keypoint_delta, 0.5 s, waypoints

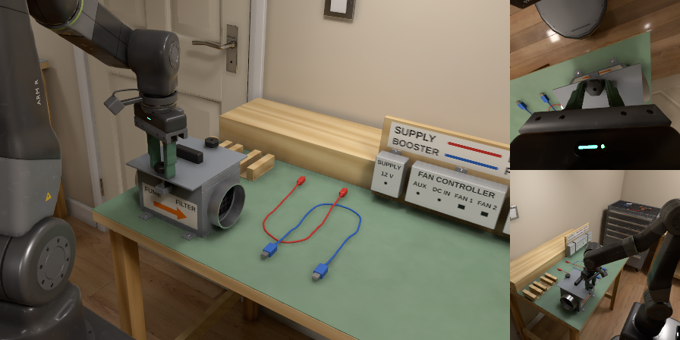R -164 445 846, 0 100 0, -68 0 73, 39. Base. Camera 588, 2 47 88, 100 -4 0

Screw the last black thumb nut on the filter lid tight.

R500500500473500529525500471 B500500500
